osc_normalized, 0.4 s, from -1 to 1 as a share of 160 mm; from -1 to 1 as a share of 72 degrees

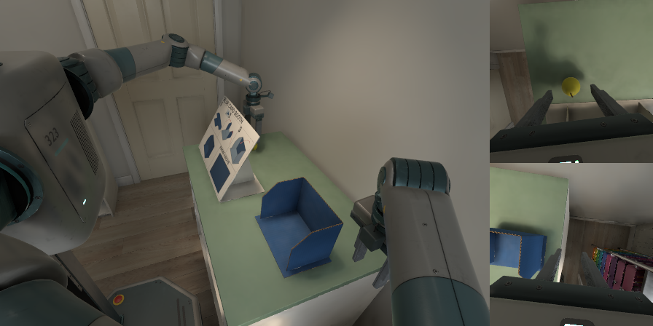R 664 -267 964, 14 0 -99, 2 -100 0, 50. L 669 499 884, 3 0 -100, 13 -99 0, 96. Base. Camera 317 -427 1432, 26 76 -59, 95 -30 2

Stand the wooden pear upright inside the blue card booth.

[0.000, 0.000, 0.000, 0.000, 0.000, 0.000, 0.21, 0.004, 0.001, -0.213, 0.000, 0.000, 0.000, -0.51, 0.000, 0.000, 0.000]
